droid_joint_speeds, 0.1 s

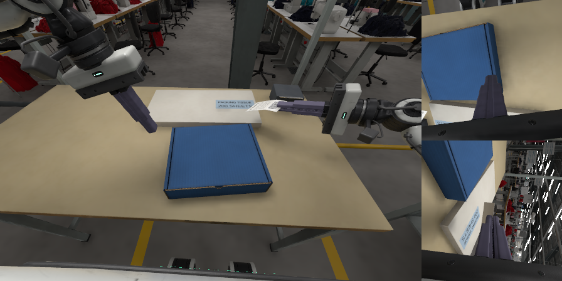R joints 29 57 -21 99 -60 52 -143, 548 -198 978, 45 86 -26, 17 20 97, 0. L joints 110 53 -90 110 -67 87 -115, 417 170 997, 3 -26 -97, -10 96 -26, 0. Torso joints 291. Base. Head 3 49. Camera 148 4 1258, 66 3 -75, 5 -100 0

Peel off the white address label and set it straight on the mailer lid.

[0.24, -0.24, -0.14, -0.18, 0.12, 0.52, -0.24, 1.00, 0.00, 0.00, 0.00, 0.00, 0.00, 0.00, 0.00, 1.00, 0.000, 0.000, 0.000, 0.00, 0.00, 0.00]
